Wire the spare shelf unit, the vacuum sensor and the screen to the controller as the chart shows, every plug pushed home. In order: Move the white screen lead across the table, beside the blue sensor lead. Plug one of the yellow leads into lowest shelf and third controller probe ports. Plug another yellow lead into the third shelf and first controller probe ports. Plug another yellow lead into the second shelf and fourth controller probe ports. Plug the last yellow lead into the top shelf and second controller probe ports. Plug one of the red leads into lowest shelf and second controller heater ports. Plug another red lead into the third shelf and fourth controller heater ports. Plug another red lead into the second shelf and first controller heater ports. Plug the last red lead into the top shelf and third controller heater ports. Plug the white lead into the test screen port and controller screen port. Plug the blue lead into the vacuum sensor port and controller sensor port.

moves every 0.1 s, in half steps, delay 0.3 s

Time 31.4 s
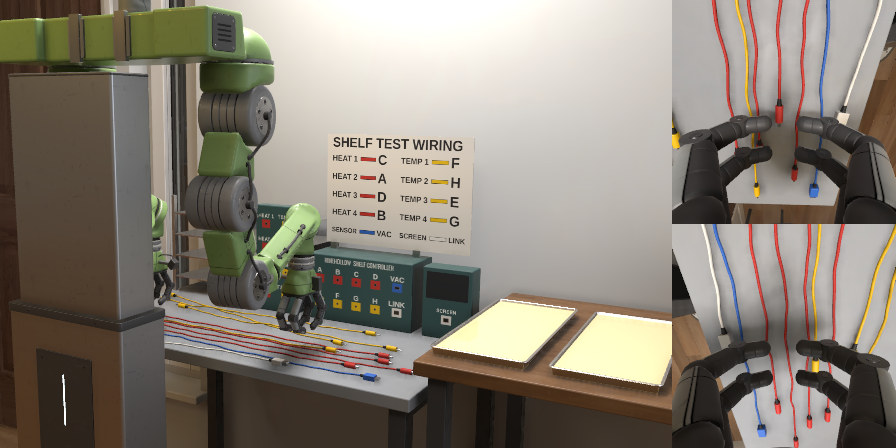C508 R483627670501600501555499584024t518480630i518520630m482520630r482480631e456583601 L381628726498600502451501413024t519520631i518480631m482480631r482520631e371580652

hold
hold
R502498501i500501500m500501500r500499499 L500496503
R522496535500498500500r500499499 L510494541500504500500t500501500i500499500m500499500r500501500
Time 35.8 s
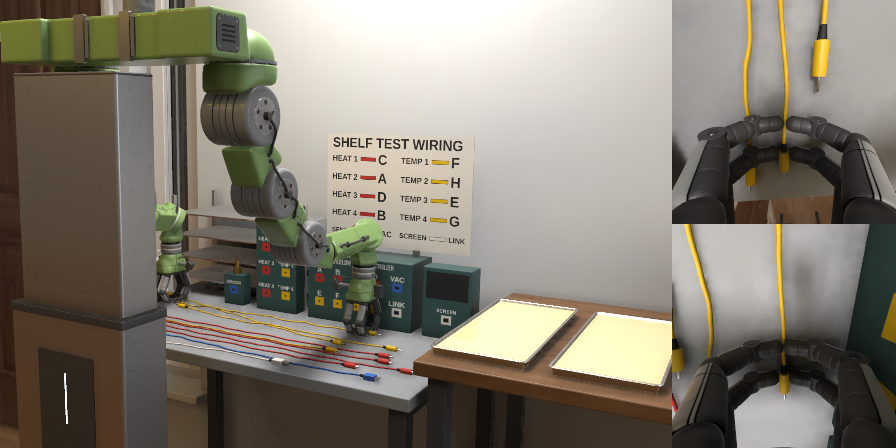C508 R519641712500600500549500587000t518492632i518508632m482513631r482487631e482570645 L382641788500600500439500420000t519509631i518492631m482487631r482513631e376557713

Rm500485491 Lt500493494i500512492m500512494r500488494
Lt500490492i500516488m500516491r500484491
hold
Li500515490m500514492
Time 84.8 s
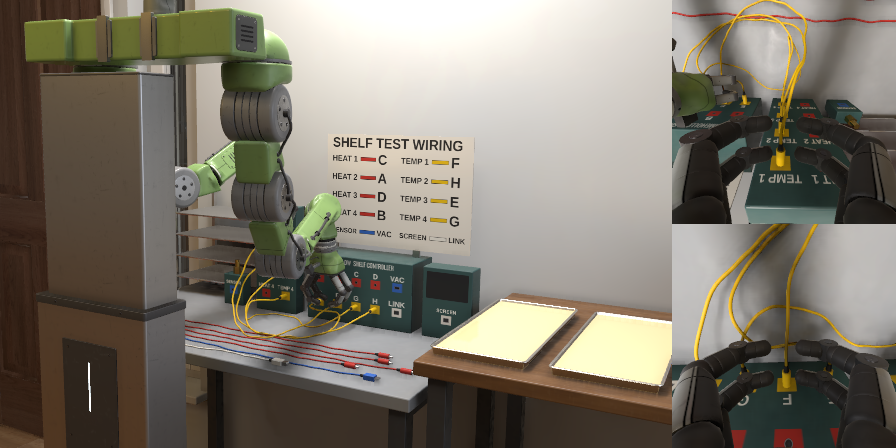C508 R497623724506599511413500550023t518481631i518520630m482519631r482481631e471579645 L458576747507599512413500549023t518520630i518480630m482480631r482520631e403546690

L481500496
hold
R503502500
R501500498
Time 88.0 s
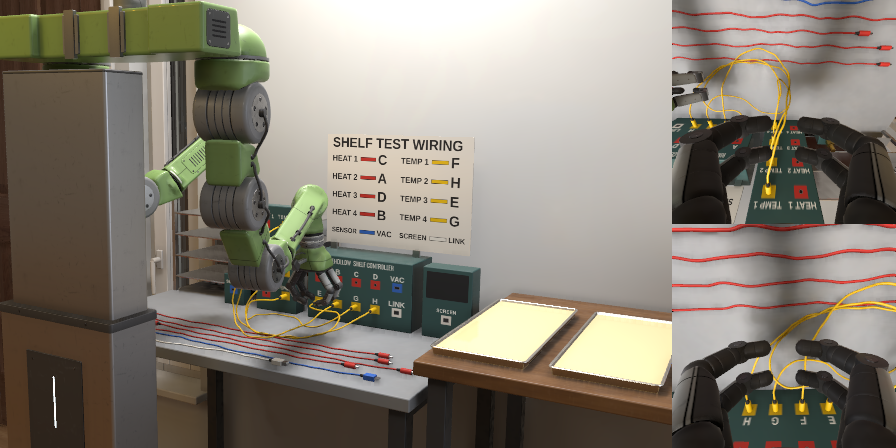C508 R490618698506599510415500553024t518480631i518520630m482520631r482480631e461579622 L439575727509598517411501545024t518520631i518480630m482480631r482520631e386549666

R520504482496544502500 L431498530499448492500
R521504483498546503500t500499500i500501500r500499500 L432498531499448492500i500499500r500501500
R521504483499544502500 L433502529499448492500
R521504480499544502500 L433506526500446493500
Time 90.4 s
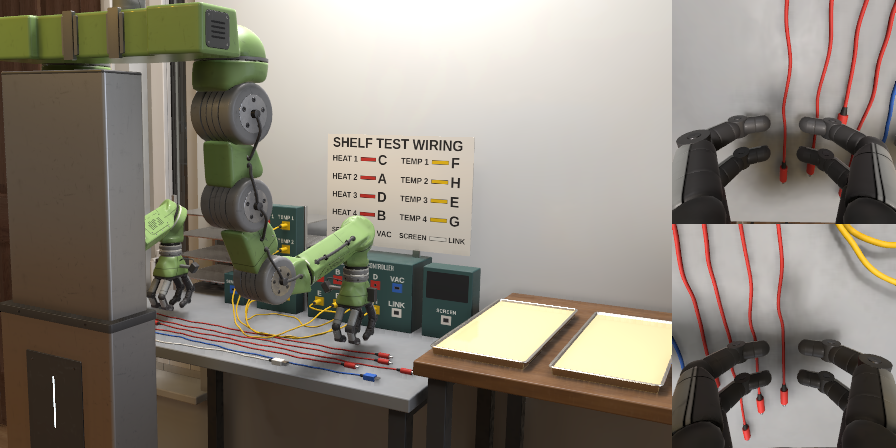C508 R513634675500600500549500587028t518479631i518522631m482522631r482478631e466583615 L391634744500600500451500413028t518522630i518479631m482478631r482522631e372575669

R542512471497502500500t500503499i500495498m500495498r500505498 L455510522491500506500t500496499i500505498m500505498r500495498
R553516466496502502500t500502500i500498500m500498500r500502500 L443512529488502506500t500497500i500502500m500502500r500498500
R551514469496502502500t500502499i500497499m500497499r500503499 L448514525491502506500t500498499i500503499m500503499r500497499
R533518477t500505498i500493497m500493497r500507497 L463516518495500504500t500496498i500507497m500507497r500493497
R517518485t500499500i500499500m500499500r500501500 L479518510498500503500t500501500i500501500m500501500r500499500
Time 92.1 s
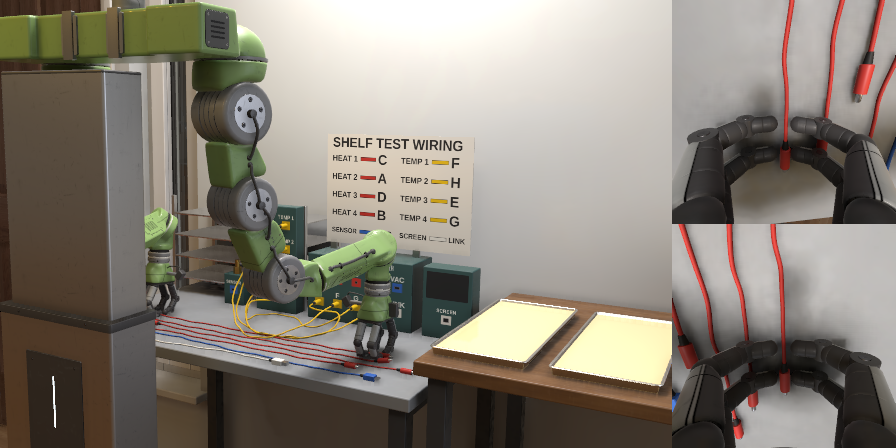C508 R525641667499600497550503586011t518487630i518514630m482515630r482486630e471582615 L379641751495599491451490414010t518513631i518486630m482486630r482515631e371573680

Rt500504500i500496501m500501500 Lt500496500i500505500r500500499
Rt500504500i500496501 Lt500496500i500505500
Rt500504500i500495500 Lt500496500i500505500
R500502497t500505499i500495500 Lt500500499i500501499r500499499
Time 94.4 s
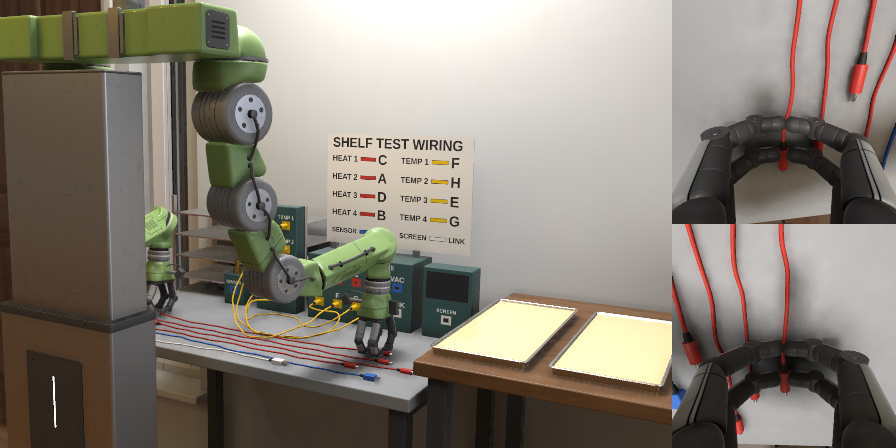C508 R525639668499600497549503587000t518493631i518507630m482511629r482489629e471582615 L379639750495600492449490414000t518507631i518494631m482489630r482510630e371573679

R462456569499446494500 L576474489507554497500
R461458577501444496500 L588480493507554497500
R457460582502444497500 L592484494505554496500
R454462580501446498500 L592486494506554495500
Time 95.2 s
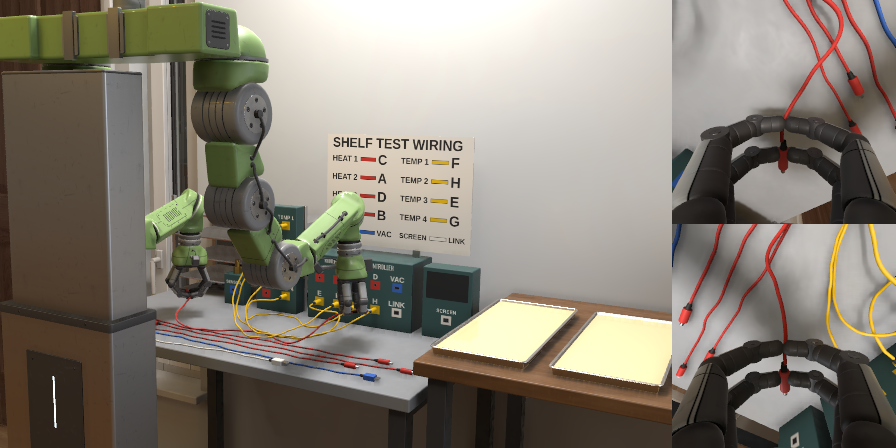C508 R510620692507600499474503597000t518493631i518507630m482511629r482489629e469577628 L407626747497600506404499473000t518507631i518494631m482489630r482510630e379571673

R443476575504446498500 L592506498503554492500
R452482576506448499500 L591508502503554492500
R477494572506454499500 L580512514503548492500
R501506564503464500500 L565516529503542492500
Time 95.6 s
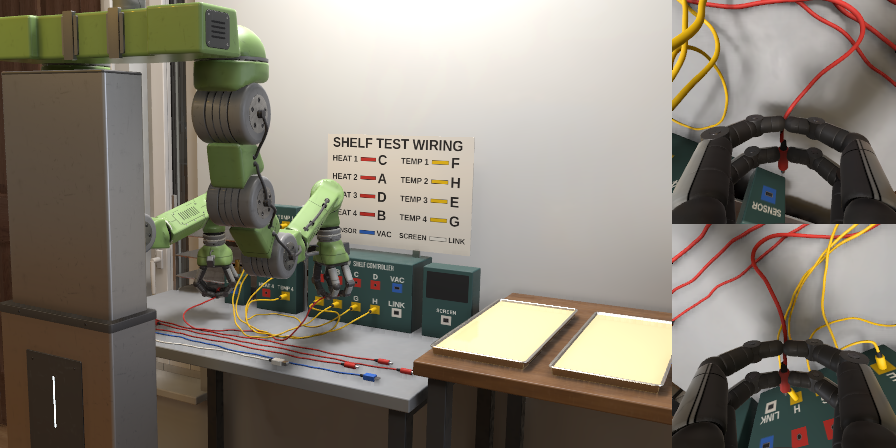C508 R498614707509600504439502579000t519493631i518507630m482511629r482489629e466573636 L427626746504600509401503511000t518507631i518494631m482489630r482510630e385570676

R515512552503474500500 L548518533500530493500
R517512541504482501500 L532516532502522494500
R513508524504488501500 L514510522501512496500
R507502507 L503502509
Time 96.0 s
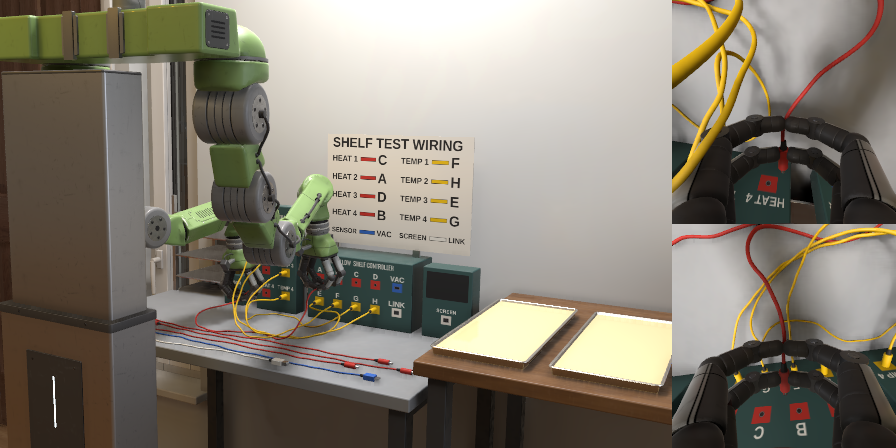C508 R494614722507599508418501558000t519493631i518507630m482511629r482489629e468568646 L443629750511599507410507543000t518507631i518494631m482489630r482510630e393566683

L499498502501500498500
R501498496
R501498498
hold
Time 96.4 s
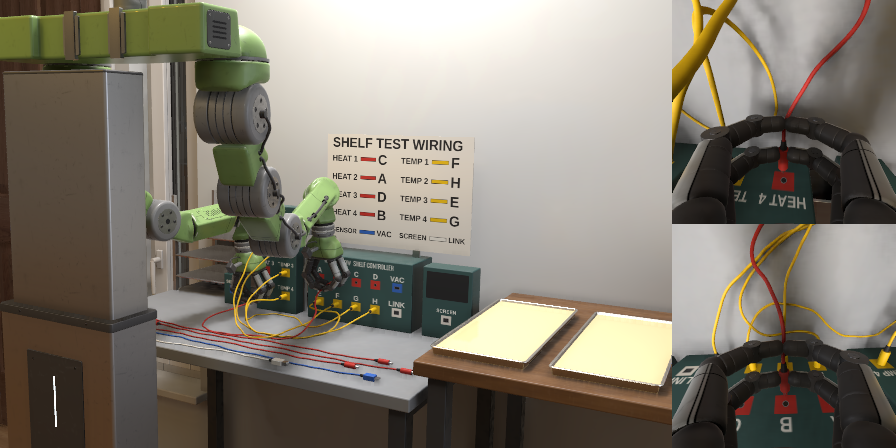C508 R496615727506599510414500551000t519493631i518507630m482511629r482489629e469567648 L446631755513599506414509550000t518507631i518494631m482489630r482511630e394565686

hold
hold
hold
R503496507500498500500 L504500508
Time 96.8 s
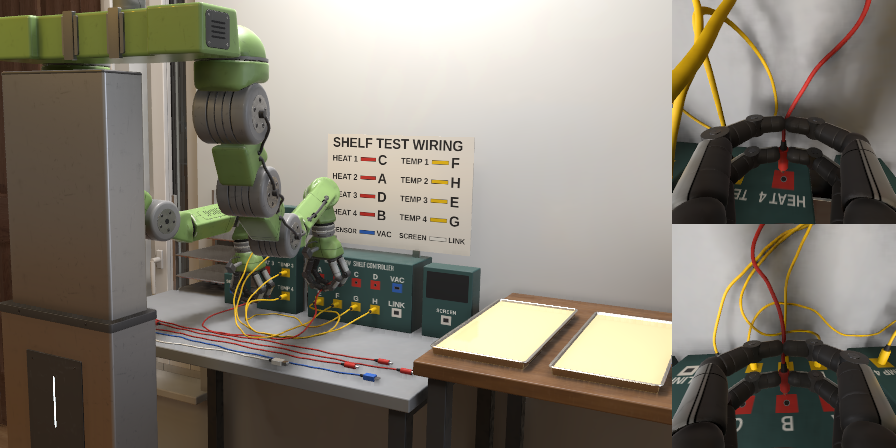C508 R496615727506599511414500551000t519493631i518507630m482511629r482489629e469567648 L446631754514599506414509550000t518507631i518494631m482489630r482511630e394565686

R507496515t500510493i500485490 L509500518500502500500t500490493i500516489m500514492r500486492
R510496517r500514492 L508498520
R508496513 L507496515
R506492509m500487492 L506492509
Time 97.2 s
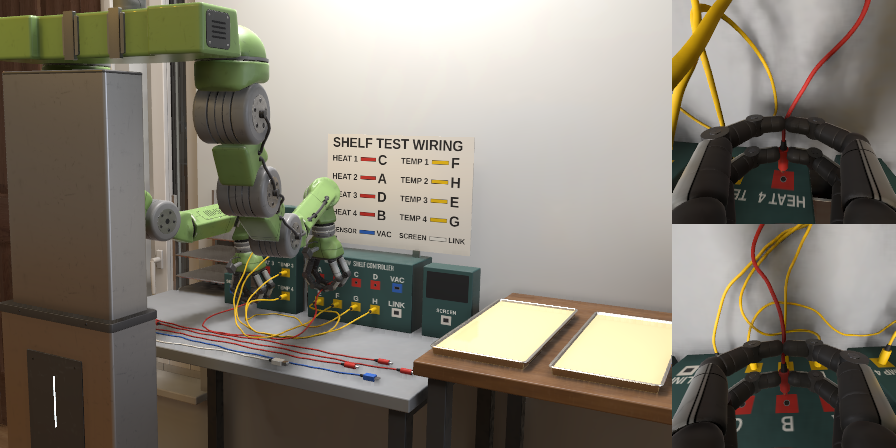C508 R497615728506599511414500551000t519493631i518507630m482511629r482489629e470565649 L447632756514599506414509550000t518507631i518494631m482489630r482511630e395563688

R504490508 L506488509
R508492510 L506490512
R510494514 L509492516
R510494517 L512494518
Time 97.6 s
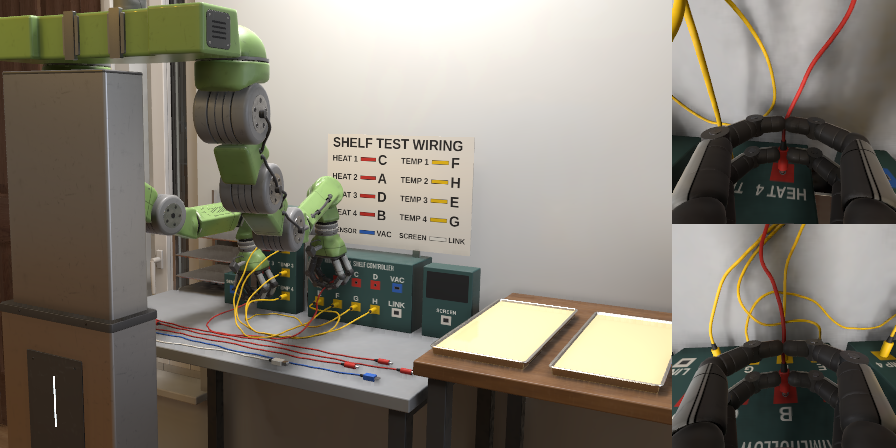C508 R498615731506599510414500551000t519493631i518507630m482511629r482489629e471563652 L448631758513599506414509550000t518507631i518494631m482489630r482510630e397561691

R511494520 L512492521
R510494517 L511492520
R508494513 L509494516
hold
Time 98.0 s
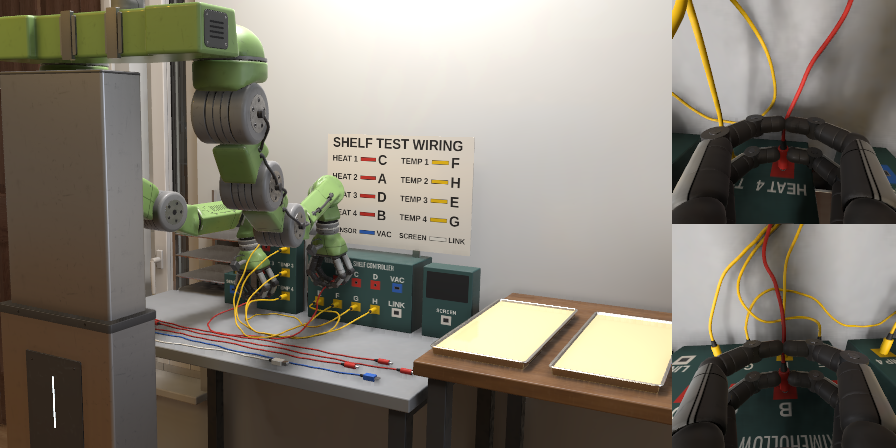C508 R499614732506599510414500551000t519493631i518507630m482511629r482489629e471562653 L448631759513599505414509550000t518507631i518494631m482489630r482510630e398560693

hold
hold
R504496505t500508494i500487492m500488493r500512493 L503496507t500492494i500514491m500512493r500487493
R498498499t500500497i500497496m500496497r500504497 L500498500t500499497i500503495m500505497r500496497
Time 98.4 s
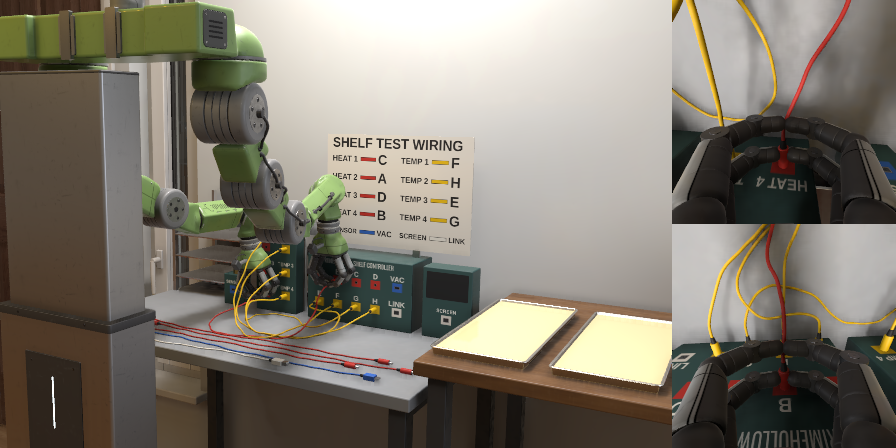C508 R499614733506599510414500551000t519493631i518507630m482511629r482489630e472561654 L449631760514599506414509550000t518507631i518494631m482489630r482511630e399559694

R498498496t500491499i500508500m500505500r500495500 L498498496t500508499i500491499m500495500r500505500
R496496492498500499500t500489501i500512501m500508501r500492501 L496496492t500511501i500487500m500492501r500508501
R490482476t500489502i500514502m500509502r500492502 L485484480t501511501i500486501m500491501r500509501
R482470456500502500500t500495501i500508501m500506501r500495501 L474470465499498502500t500505501i500492501m500494501r500506501
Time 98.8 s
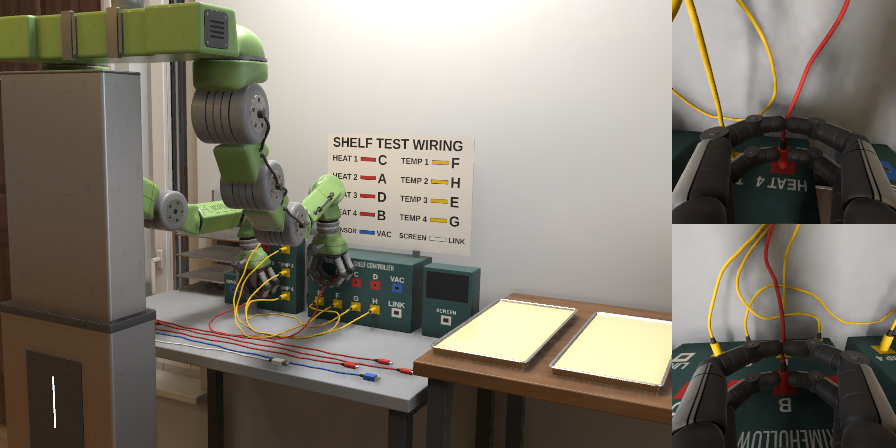C508 R499614733506599510414500551000t519492630i518507629m482511629r482488629e471561654 L449631760514599506414509550000t518509630i518494630m482489629r482511630e398560693

R485470438499514502500i500503500m500502500 L456464457499486502500i500497500m500498500r500502500
R493480429499530502500 L446468458499472502500t500501500r500501500
R507498434496542502500 L443482470498458503500
R518514442495550504500t500499500i500501500m500501500r500499500 L445492484495450504500i500499500m500499500
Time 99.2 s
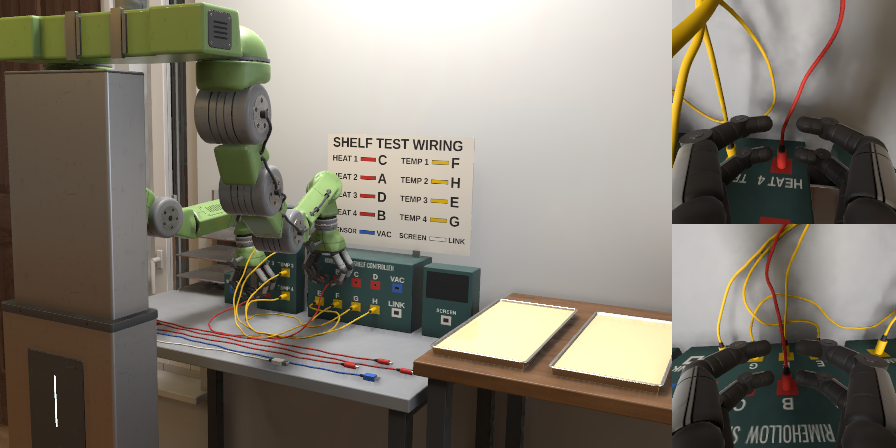C508 R497610726506599510416500554023t519480631i518520631m482520631r482481631e469566648 L444626755513599507412508547023t518519631i518480630m482480630r482520631e393564686

R524522448495554504500 L449498493494446505500
R525522447495556504500r500499500 L449498493494446505500r500501500
R523520446498556503500 L447498492495446504500e484500489
R522518444498554503500t500499500i500501500m500501500r500499500e505520472 L445494491496446502500t500501500m500499500
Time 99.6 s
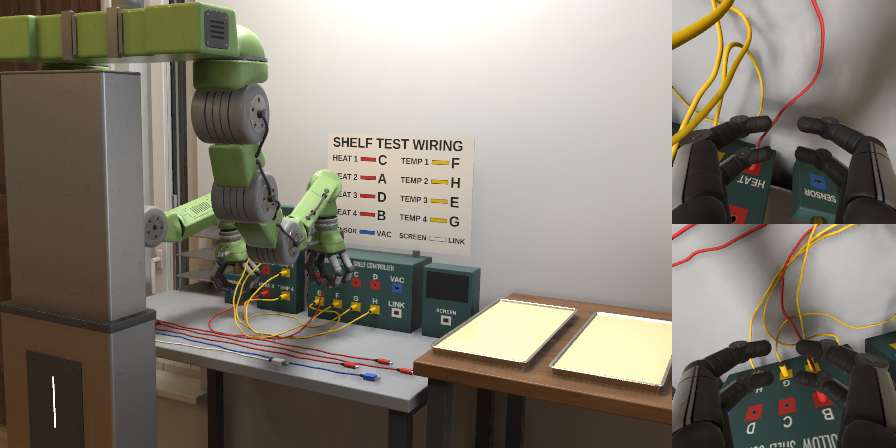C508 R500611713507600506438500578024t519480631i518520631m482520630r482480631e469570640 L433624751509599508402507516024t519520631i518480630m482480630r482520631e387568680

R523518443498554503500 L445496491495446504500
R524520441498554503500r500499500 L444498490495446504500i500499500r500501500
R525522439499554504500 L444500490495446504500
R523528436499554504500t500499500i500501500m500501500r500499500 L441506486496446502500t500501500i500499500
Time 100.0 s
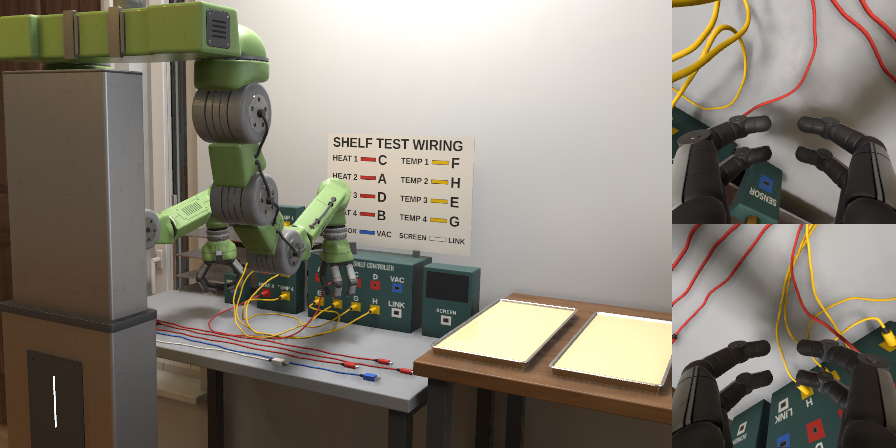C508 R505616702506600502473500596026t519479631i518521631m482521630r482479631e470575634 L422623749504600507403505477025t519521630i518479630m482479630r482521631e383570677

R521530427499554504500 L439510482494446501500
R518534418500552503500 L433514473494448501500
R514540407500548503500 L427522461494450501500e470510462
R509546404500542503500 L422534451496452499500
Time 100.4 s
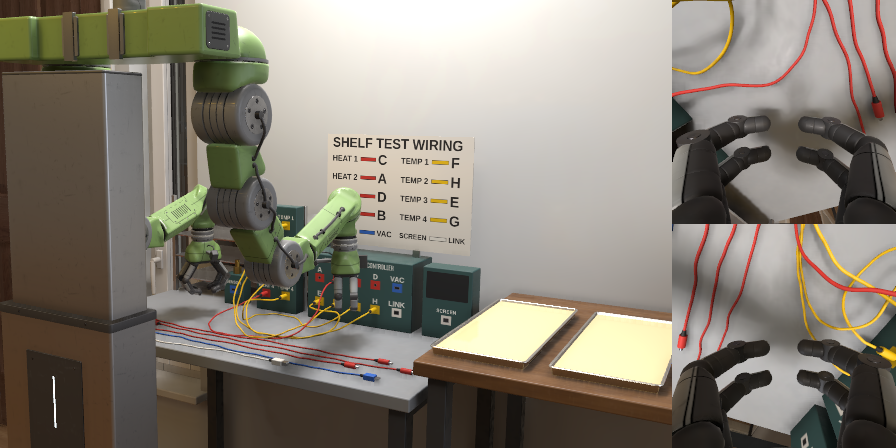C508 R510621689503600500512500599028t519478631i518522631m482522631r482478631e469579625 L410624747500600504419503442027t519522630i518478631m482479630r482522631e379572674

R504542410500536503500 L429538448496460499500
R502536423499528502500 L442534454497468500500
R500524451500518500500 L463522469497480500500
R500512476500508500500 L481512485499490502500
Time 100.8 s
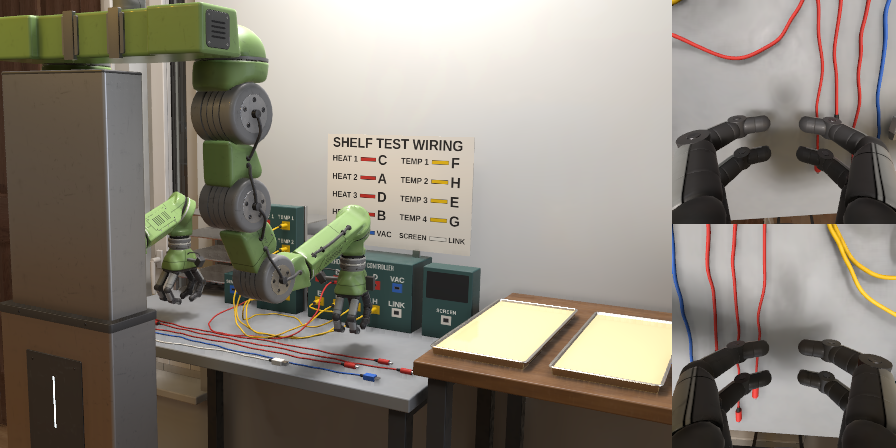C508 R512629673501600500539500592028t519478631i518522631m482522631r482478631e466582615 L397630739500600501440501420027t519522630i518478631m482479630r482522631e373574666

R500504493 L493504495
R502500497
R500500497498500499500
hold
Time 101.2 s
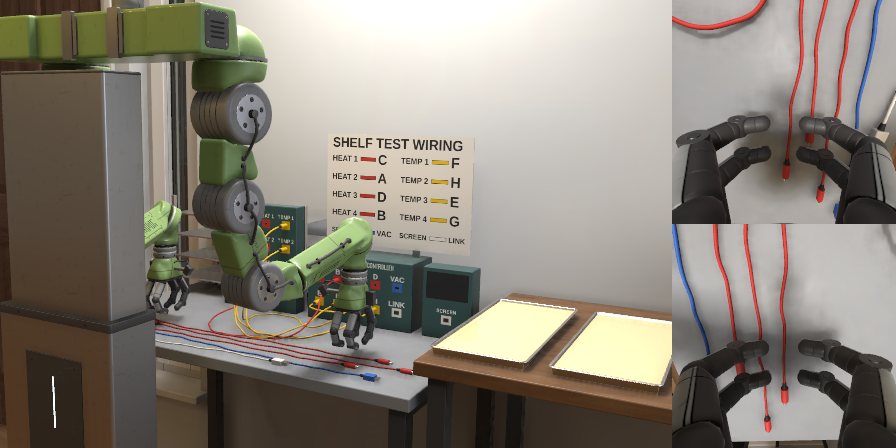C508 R512633664500600500549500587028t519478631i518522631m482522631r482478631e462585607 L390634734500600500451500413028t519522630i518478631m482479630r482522631e370577659

hold
hold
R522506486t500503500i500497500m500497500r500503500 L476506510t500497500i500503500m500503500r500497500
R543514474502500501500t500502499i500497499m500498499r500503499 L453512518498502499500t500498499i500502499m500502499r500497499
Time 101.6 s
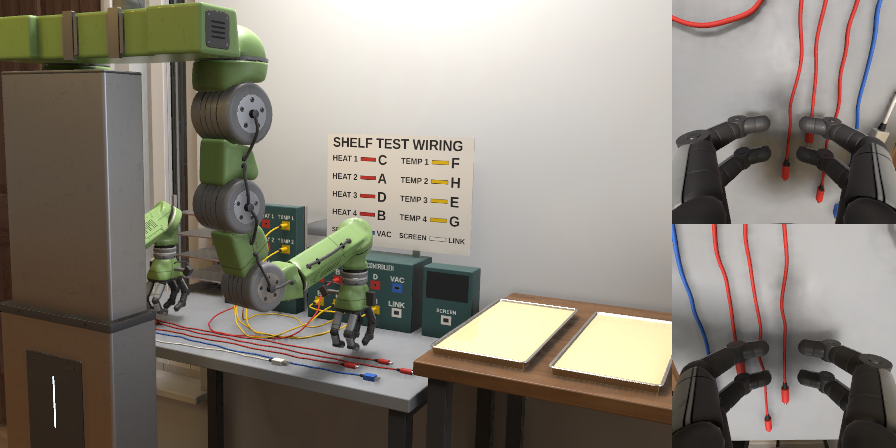C508 R513634663500600500549500587028t519478631i518522631m482522631r482478631e461585607 L390634734499600500450500413028t519522630i518478631m482479630r482522631e370577659

R552518468t500505498i500493497m500493497r500507497 L442516523500504497500t500495498i500507497m500507497r500493497
R546518469t500499500i500499500m500499500r500501500 L448516522t500501500i500501500m500501500r500499500
R533518477t500503499i500495498m500495498r500505498 L464520514t500497499i500505498m500505498r500495498
R517520485t500500501i500501502m500501502r500499502 L478520507t500500502i500499502m500499502r500501502
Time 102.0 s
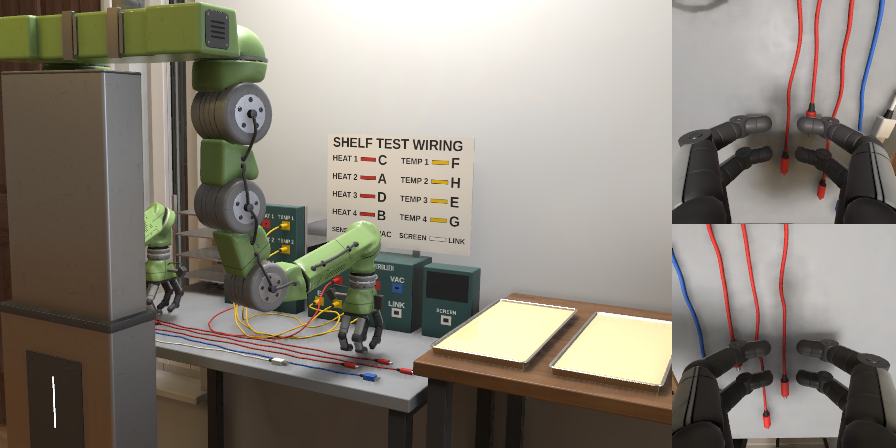C508 R518635660500600500549500587024t519480630i518520630m482520630r482480630e463585607 L384635736500600499450500414023t519520630i518480630m482481630r482519630e369577660

R507520493t500502499i500497499m500497499r500503499 L492518501t500498500i500503500m500503500r500497500
R501516498t500500501i500502502m500502502r500498502 L497514500t500500501i500498502m500498502r500502502
R500508500i500501501m500501501r500498501 L500510497
Ri500502501r500498501
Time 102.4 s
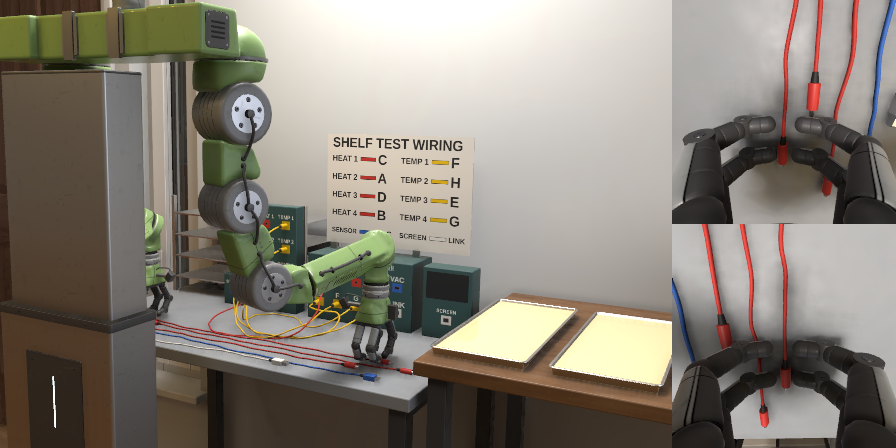C508 R524640656499600500549500587018t519482630i518517630m482517630r482484630e465585608 L377640739501600500449500414018t519518630i518483630m482484630r482516630e368578662

Rr500498501 L500500497500502500500
Rt500503500i500498500m500498500r500502500 Lt500497500i500503500m500502500r500498500
Rt500505500i500495500m500495500r500504500 Lt500495500i500505500m500505500r500495500
Lt500495500
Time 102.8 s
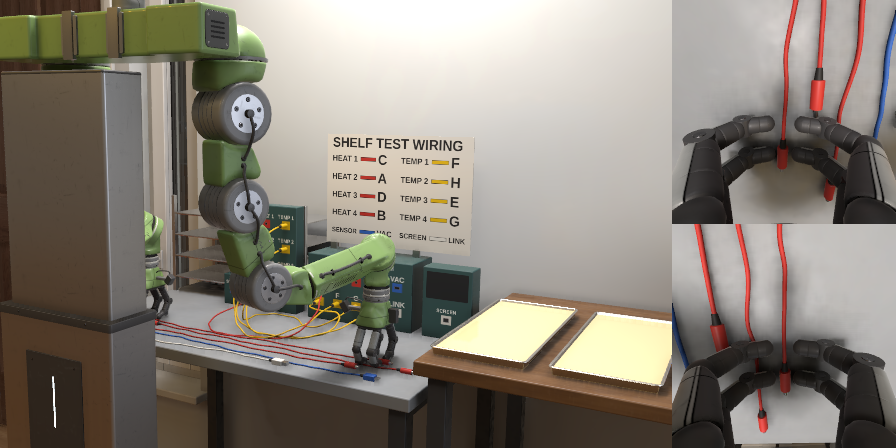C508 R525641656500600500549500587019t519482630i518517630m482517630r482483630e465585608 L377641739501600500448500414019t519518630i518483631m482483630r482516630e368578662

Rt500504500i500495500m500495500r500504500 Lt500496500i500505500m500505500r500495500
Rt500503500i500495500m500495500r500504500 Lt500497500i500505500m500505500r500495500
Rt500503500i500495500m500498500r500504500 Lt500497500i500505500m500499500r500501500
Rt500503500i500495500m500501500r500499500 Lt500497500i500505500m500499500r500501500
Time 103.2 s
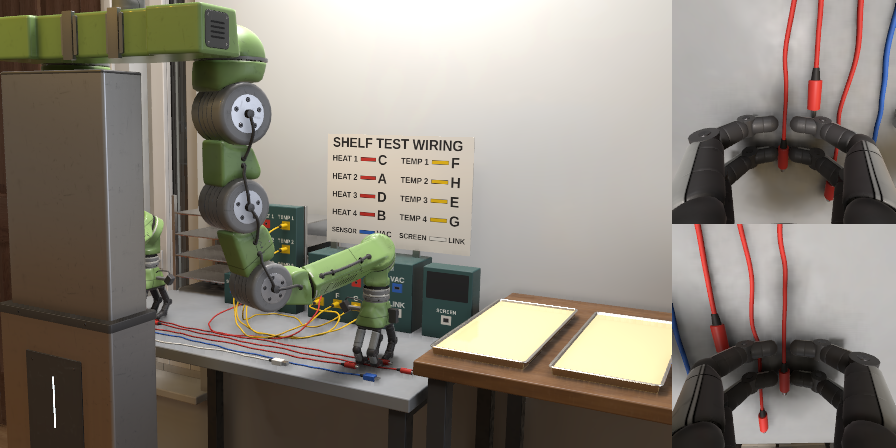C508 R524641656500600500549500587010t519487630i518513630m482513630r482486630e465585608 L377641739501600500448500415009t519512630i518487630m482487630r482512630e368578662

Rt500504500i500495500r500499500 Lt500496500i500505500
Rt500504500i500495500 Lt500496500i500505500
Rt500504500i500495500 Lt500496500i500505500
Rt500499500i500495500 Lt500500499i500501500
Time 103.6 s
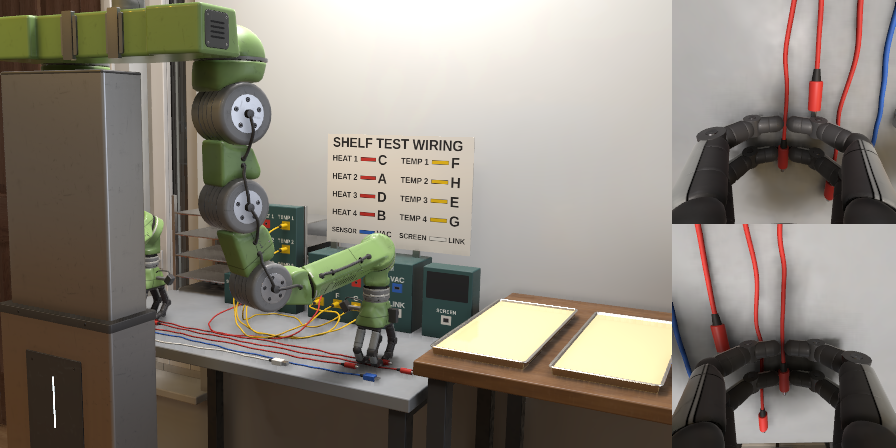C508 R525641656500600500549500587001t519490630i518507631m482513630r482487630e465585608 L377641739501600500448500415000t519509631i518492631m482487631r482513630e368578662

Rt500501499i500497498m500497499r500503499 Lt500497497i500507496m500506497r500494497
Rt500505496i500491494m500492496r500508496 Lt500493495i500512492m500512494r500488494
Rt500510494i500487491m500487493r500513493 Lt500490493i500515489m500515491r500485491
Rt500510494i500486490m500486492r500514492 Li500515490m500514492r500487492
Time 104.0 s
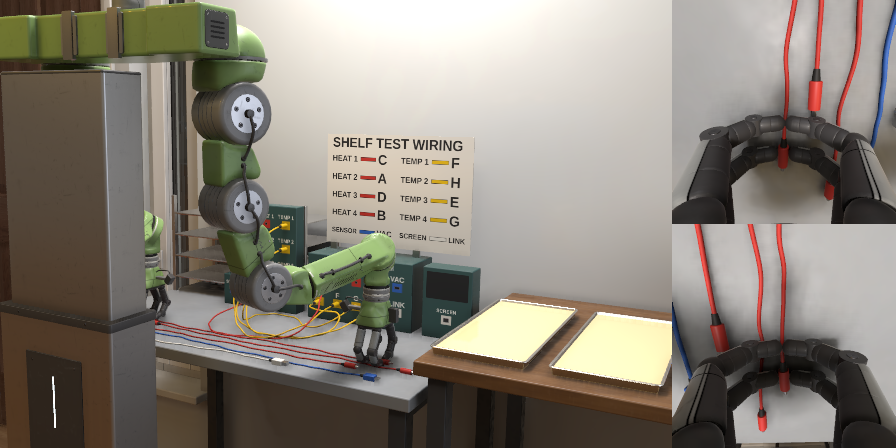C508 R525641657500600500549500587000t519490631i518506631m482513630r482486630e465585608 L377641739501600500448500415000t519509631i518493631m482487630r482512630e368578662

Lr500487493
R498498499t500509494i500486491m500488493
R498488499500498500500 L501488498i500514491
R497474500500494500500 L502472497501506498500
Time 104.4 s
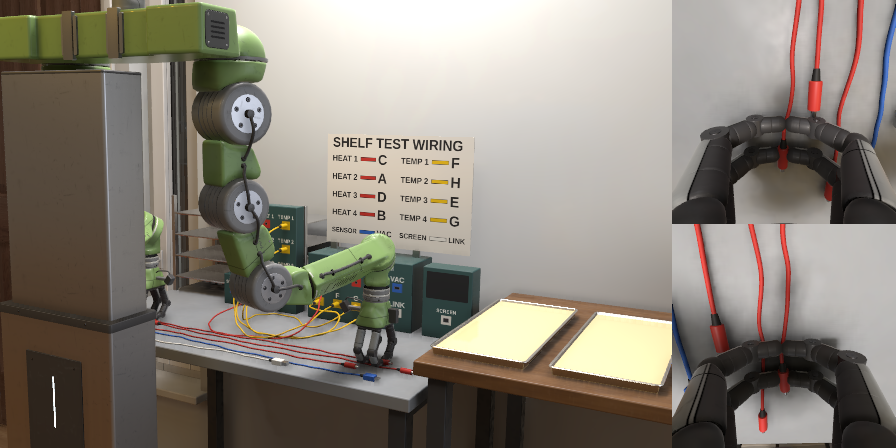C508 R525641656500600500549500587000t519492630i518505630m482510629r482488629e465585608 L377641739501600500448500415000t519508630i518494630m482489629r482510629e368578662

R492460501501478498500 L506456492503522500500
R485454504500462497500 L515448486504540501500t500491494
R481454516498452496500 L538448490504550501500
R484456533498448496500 L563456500504552501500
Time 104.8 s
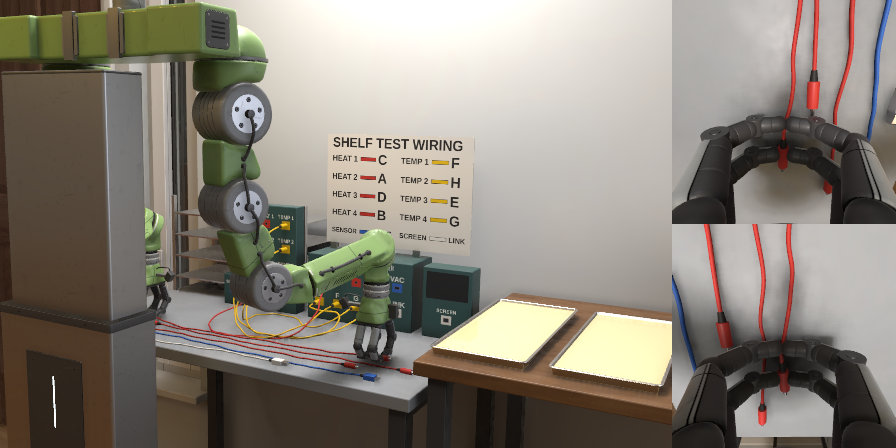C508 R524637657500600500543499590000t519492630i518505630m482510629r482488629e465584608 L378636738501600501443501418000t519508630i518494630m482489629r482510629e368577661

R487462554500446497500 L582464508504554501500
R488466570500448497500 L594466512504554501500
R490468578501448496500 L597466514506552499500
R491466576501448496500 L596468513506552499500
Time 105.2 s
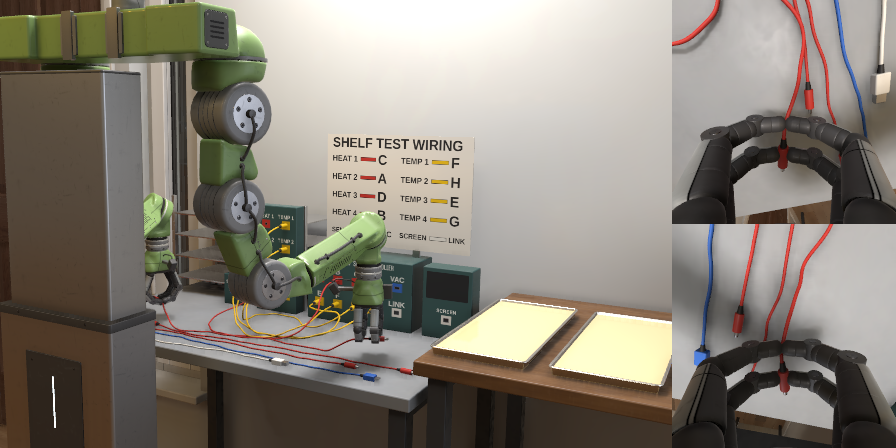C508 R521628663503600500508499600000t519492630i518505630m482510629r482489629e466583610 L389627738501600504417503444000t519508631i518494630m482489629r482510629e370575662

R490466574502448497500 L596466513505554496500
R490464574502448497500 L596466513505554496500
R491464576503448495500 L595466515505552496500
R492466578503448495500 L593466516505552496500
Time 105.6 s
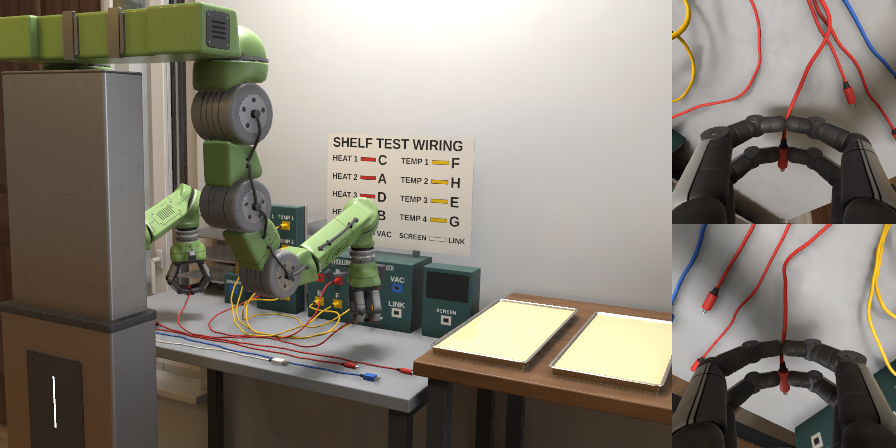C508 R519622677506600501476500597000t519492630i518505630m482510629r482489629e469581617 L407622741502600507403504474000t519508631i518494630m482489629r482510629e375572666

R494468579504448498500 L594468519505552493500
R498470579504450498500 L593472521505552493500
R505482574504454498500 L580484529503546495500
R512496567505460496500 L564496535503538495500
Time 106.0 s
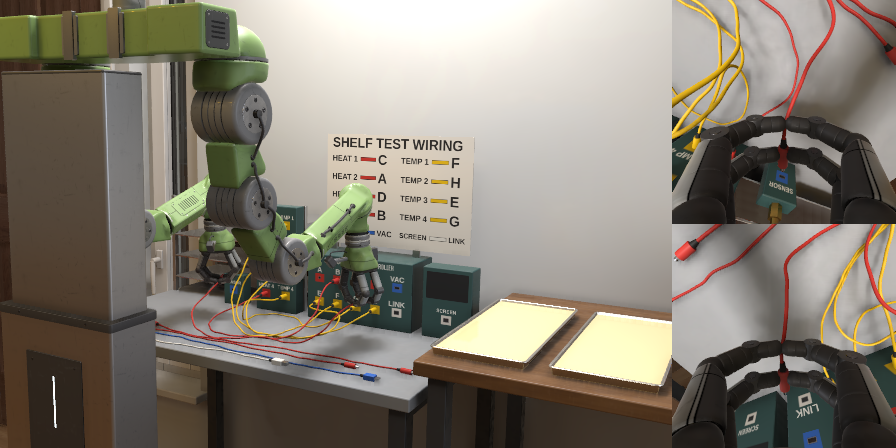C508 R517615696507600505438500579000t519492630i518505630m482510629r482489629e473575630 L430614745508599508402507517000t519508631i518494630m482489629r482510629e385567676

R514508554504470498500 L544508535502528497500
R511512540504478498500 L529512532502518497500
R508508520 L514508522502510497500
R504504508503494500500 L503504509
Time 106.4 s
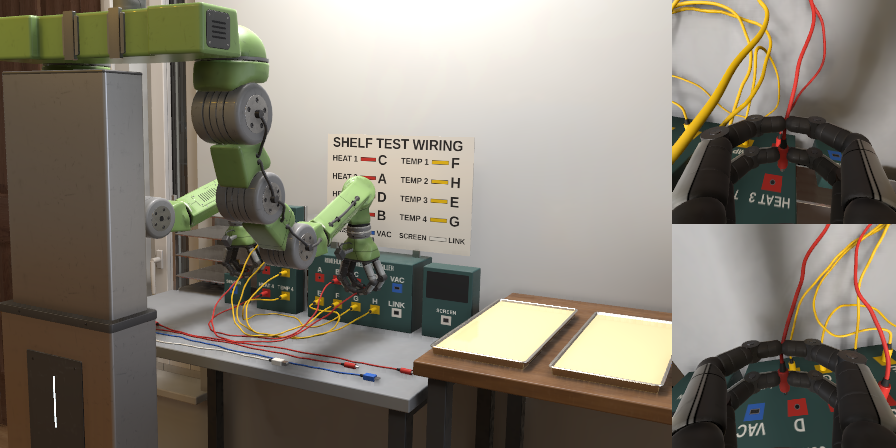C508 R519614710506599509418500558000t519492630i518505630m482510629r482489629e477569639 L444613752512599506410508544000t519508631i518494630m482489629r482510629e393562685

hold
L498498499501500498500
hold
hold
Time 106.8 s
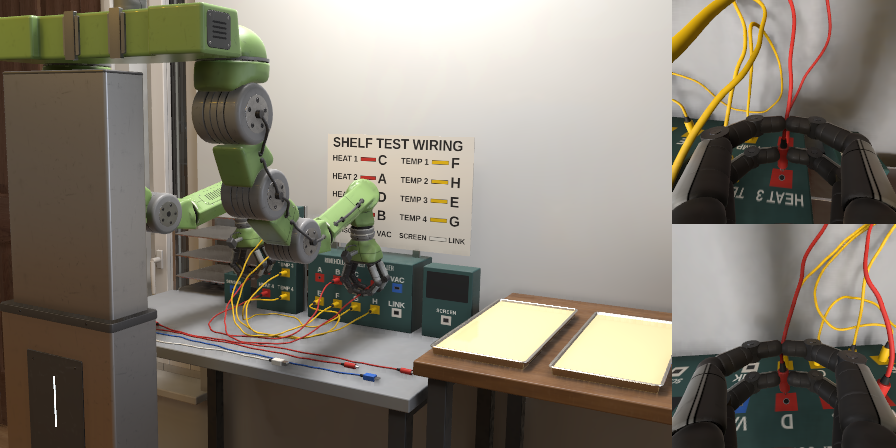C508 R521615714506599510415499552000t519492630i518505630m482510629r482489629e478568641 L446615755513599506413509548000t519508631i518494630m482489629r482510629e394560687

hold
hold
hold
hold
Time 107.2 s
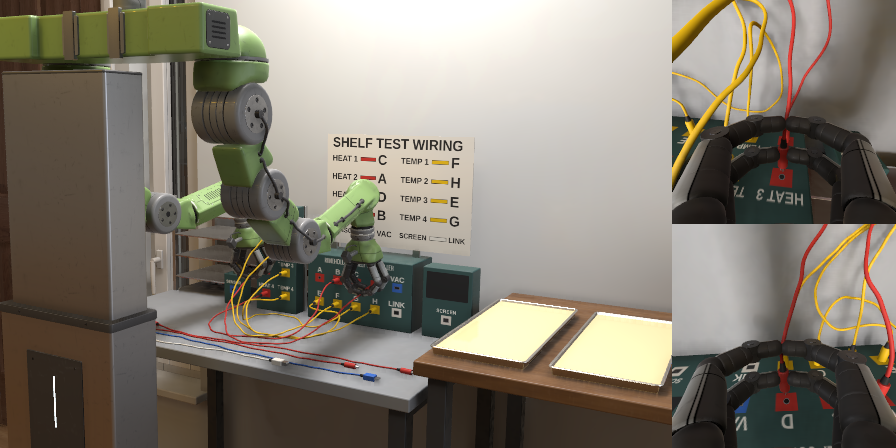C508 R521615714506599511415499553000t519492630i518505630m482510629r482489629e478568641 L446615755514599507413509548000t519508631i518494630m482489629r482510629e394561687

hold
R503498509t500510494i500485490m500487492 L504500508t500490493i500515490r500487492
R507498517500502500500r500514492 L510500517m500514492r500486492
R507498517 L510498517t500489493
R506496512 L506498512
R504494508 L504494508i500516490
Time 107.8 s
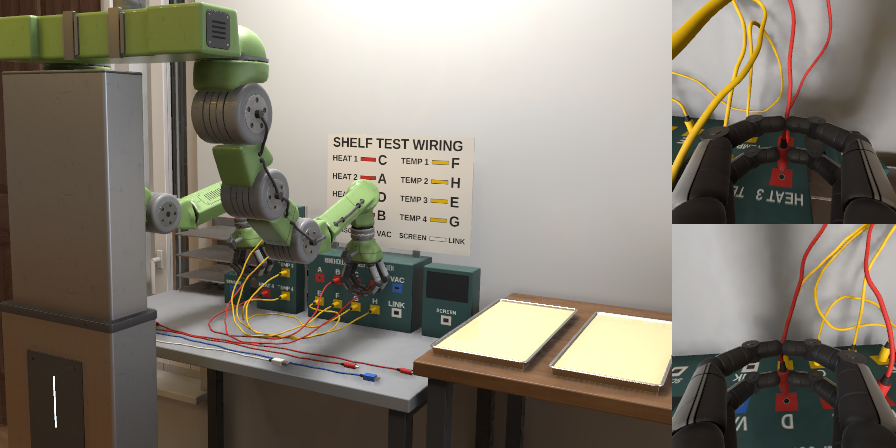C508 R521615715506599511415499553000t519492630i518505630m482510629r482489629e479567643 L447615757514599507413509548000t518508631i518494630m482489629r482510629e396559689

R504490508 L503490509
R506492512 L506490512
R509494516 L509494516
R510494517m500486492 L509494518
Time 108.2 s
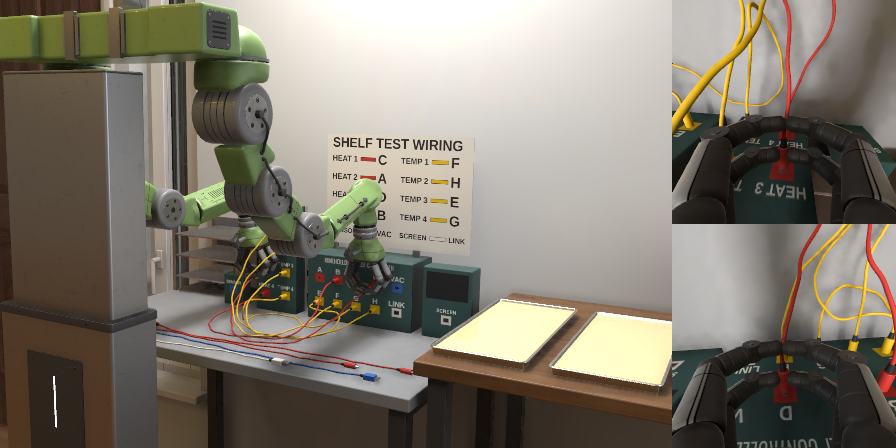C508 R523615717506599510415499553000t519492630i518505630m482510629r482489629e480565645 L448615759514599506413509548000t518508631i518494631m482489629r482510629e397558690

R511492520 L510494521
R510494517 L511494520
R508494513 L507494515
hold
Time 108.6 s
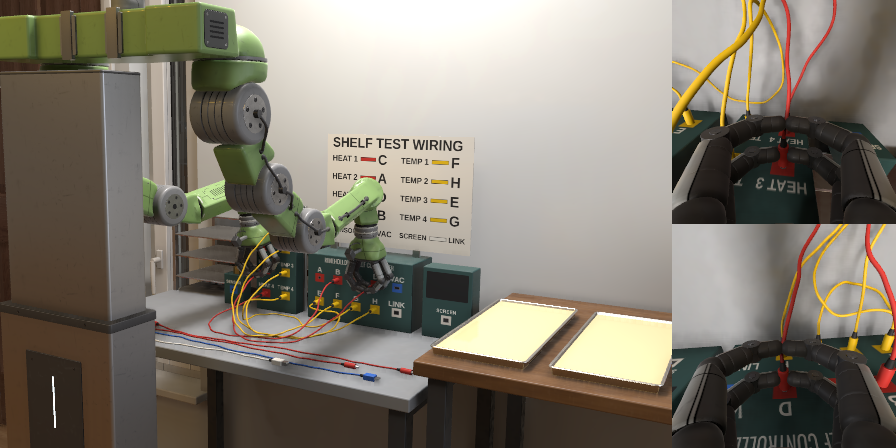C508 R523614719506599510415499553000t519492630i518505630m482510630r482489629e481563647 L449614760514599506413509548000t518508631i518494631m482489630r482510630e398557693

hold
R503496507r500514492 L503496507
R500498500500500500500t500505496i500491494m500492495r500509495 L500498500500500500500t500494495i500509493m500509495r500491495
R497498498t500496499i500504498m500501498r500500499 L498500496t500504498i500497498m500500499r500501499
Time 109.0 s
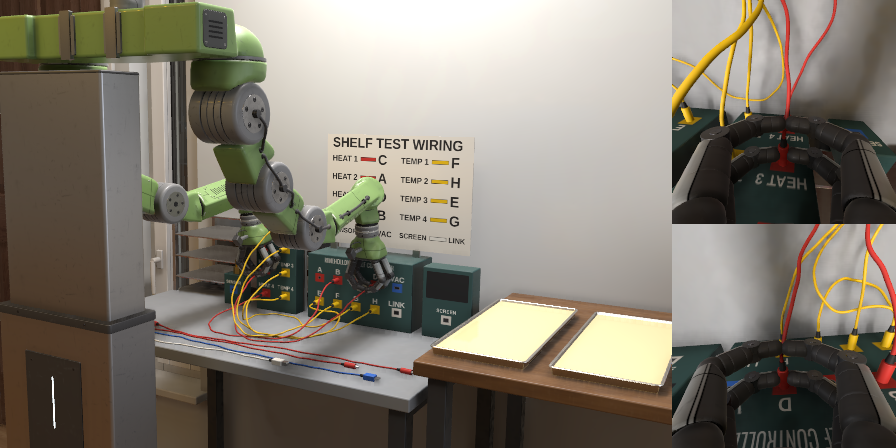C508 R524614719506599510416499554000t519492630i518505630m482510630r482488630e482562648 L449614761514599506413509548000t518508631i518494631m482489630r482510630e398556694

R496496492t500490501i500513501m500508501r500493501 L495496494t500510500i500488500m500493501r500508501
R490484479t500489501i500514501m500509501r500492501 L485484480t500511501i500486501m500492501r500509501
R484472460498502499500t500491501i500512501m500509501r500493501 L472470463499498502500t500508501i500488501m500492501r500508501
R478470441498514499500t500497500i500505500m500504500r500497500 L458464451499486502500t500503500i500495500m500496500r500503500
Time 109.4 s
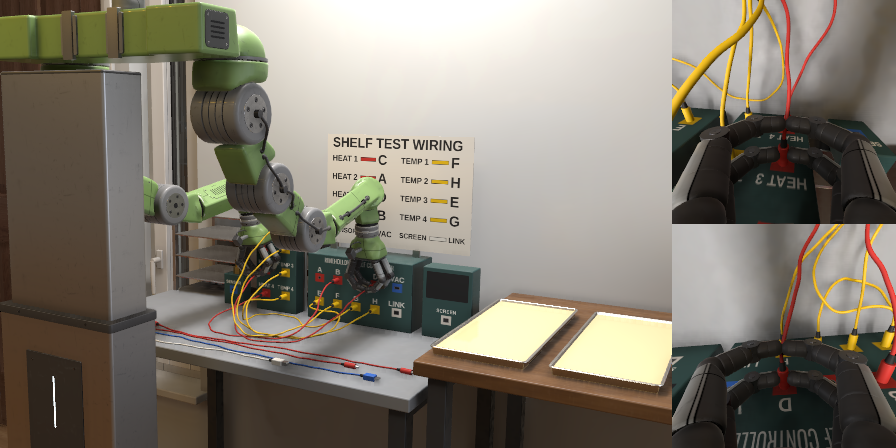C508 R523614719506599510416499554000t519491630i518506630m482510630r482488629e481563647 L449614761514599506413509548000t518509630i518494630m482489630r482511630e398556693

R478480431499528502500i500501500m500501500e489516480 L448466449499472502500i500499500m500499500e470512459
R485498434498542503500i500501500e485526465 L445480457498458503500i500499500m500499500
R495514441496550502500t500499500m500501500r500499500e487524469 L448492466497448505500t500501500r500501500
R499526446495554504500e489524470 L451500473494444505500
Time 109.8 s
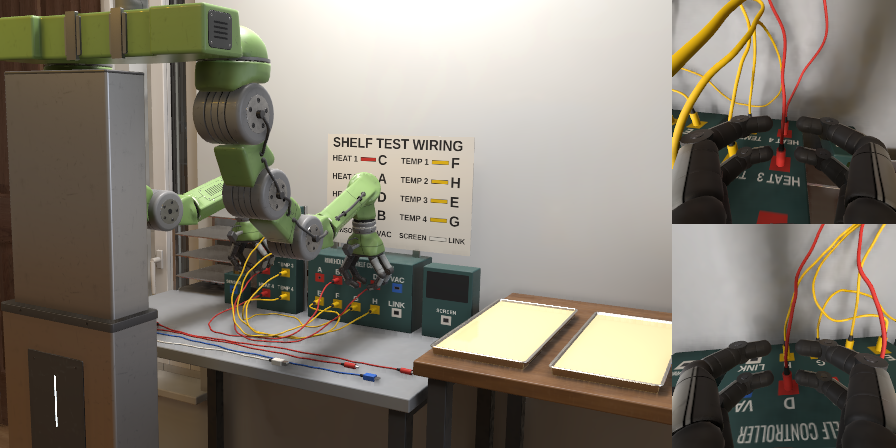C508 R521610713507599510418500557024t519480631i518520630m482520630r482480630e479567641 L445610755513599507411509545023t518520631i518481630m482480631r482520631e394560687

R501522450497554505500e491518472 L450498477494444505500i500499500m500499500
R501522447497554505500e491518472 L448498476494446505500r500501500
R500520444498552503500t500499500i500501500m500501500r500499500e489518470 L448500473495446504500t500501500i500499500m500499500r500501500
R499522438498552503500e488518468 L448504469495444504500
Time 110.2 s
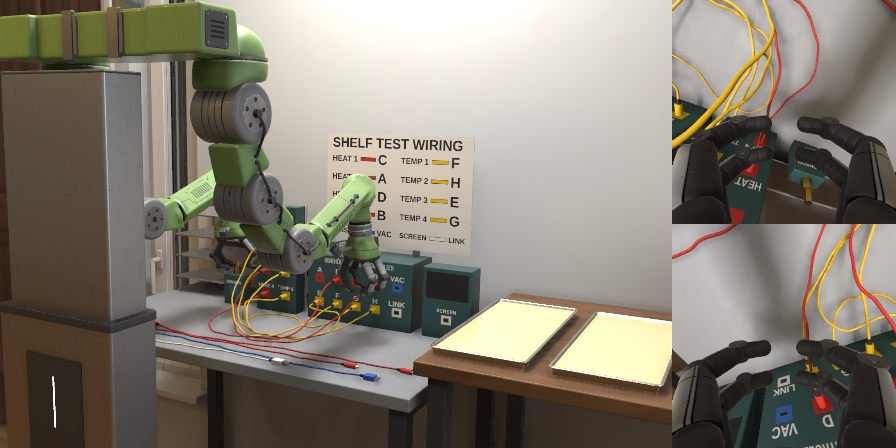C508 R520612700507600506440499580025t519480631i518520631m482520630r482480630e476572634 L434607747509599509401508513024t518520630i518480630m482480631r482520630e388563679

R500524437498554503500t500499500i500501500m500501500r500499500e488518465 L445510467495444504500t500501500i500499500m500499500r500501500
R504526432499554504500e487518462 L444518466493446503500
R506530429499552504500e487520459 L444530461494446501500
R507534417499552504500 L443546456494446501500
